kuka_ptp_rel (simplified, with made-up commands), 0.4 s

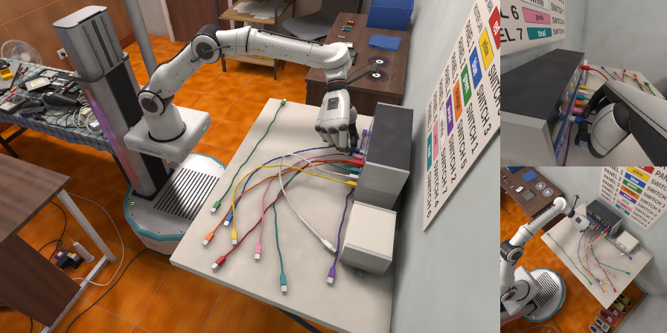R joints -8 43 56 -75 87 102, 853 -68 35, 46 -12 -88, -14 -99 6, 0, tips 24 52 155, 26 82 156, 9 64 89, -14 61 79, -31 60 72. Torso joints 309. Base. Camera 835 -800 698, -29 62 -73, 93 37 -5

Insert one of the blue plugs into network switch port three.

PTP_REL {A1 0.03, A2 0.92, A3 -1.31, A4 -0.11, A5 0.05, A6 -0.02}
